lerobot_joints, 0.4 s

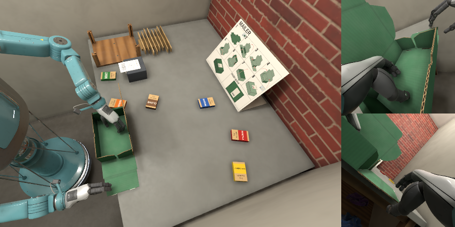R joints -4 18 3 110 36 -15 -18, 527 -283 797, 70 10 -70, 70 9 71, 56, tips 15 11 124, 21 82 126, 4 82 125. L joints 72 23 -81 90 45 -52 46, 554 -1 799, -6 -16 -99, -87 49 -3, 56, tips 15 -12 125, 21 -82 125, 4 -83 125. Torso joints 244. Base. Camera 757 -407 1617, 10 49 -87, 99 -11 5
{"right_j1.pos": -3.9, "right_j2.pos": 17.5, "right_j3.pos": 3.3, "right_j4.pos": 110.4, "right_j5.pos": 36.4, "right_j6.pos": -14.7, "right_j7.pos": -18.1, "right_grip.pos": 59, "right_thumb_x.pos": 14.8, "right_thumb_y.pos": 10.8, "right_thumb_z.pos": 124.1, "right_index_x.pos": 21.0, "right_index_y.pos": 81.9, "right_index_z.pos": 125.5, "right_middle_x.pos": 4.1, "right_middle_y.pos": 82.2, "right_middle_z.pos": 125.3, "left_j1.pos": 72.1, "left_j2.pos": 23.4, "left_j3.pos": -80.5, "left_j4.pos": 89.7, "left_j5.pos": 45.4, "left_j6.pos": -51.9, "left_j7.pos": 45.6, "left_grip.pos": 58, "left_thumb_x.pos": 15.3, "left_thumb_y.pos": -11.6, "left_thumb_z.pos": 124.7, "left_index_x.pos": 21.0, "left_index_y.pos": -81.7, "left_index_z.pos": 125.4, "left_middle_x.pos": 4.2, "left_middle_y.pos": -83.4, "left_middle_z.pos": 125.4, "t1.pos": 244.2, "forward.pos": 0.0, "left.pos": 0.0, "turn_left.pos": 0.0}

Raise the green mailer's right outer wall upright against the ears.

{"right_j1.pos": 2.4, "right_j2.pos": 17.8, "right_j3.pos": 0.5, "right_j4.pos": 103.9, "right_j5.pos": 36.7, "right_j6.pos": -12.4, "right_j7.pos": -18.5, "right_grip.pos": 59, "right_thumb_x.pos": 14.8, "right_thumb_y.pos": 10.4, "right_thumb_z.pos": 124.8, "right_index_x.pos": 21.0, "right_index_y.pos": 81.9, "right_index_z.pos": 125.5, "right_middle_x.pos": 4.1, "right_middle_y.pos": 82.3, "right_middle_z.pos": 125.3, "left_j1.pos": 71.7, "left_j2.pos": 22.8, "left_j3.pos": -81.1, "left_j4.pos": 87.8, "left_j5.pos": 47.0, "left_j6.pos": -51.5, "left_j7.pos": 44.4, "left_grip.pos": 63, "left_thumb_x.pos": 15.3, "left_thumb_y.pos": -11.3, "left_thumb_z.pos": 124.8, "left_index_x.pos": 20.9, "left_index_y.pos": -81.9, "left_index_z.pos": 125.4, "left_middle_x.pos": 3.2, "left_middle_y.pos": -90.5, "left_middle_z.pos": 128.4, "t1.pos": 243.6, "forward.pos": -0.1, "left.pos": 0.0, "turn_left.pos": 0.0}
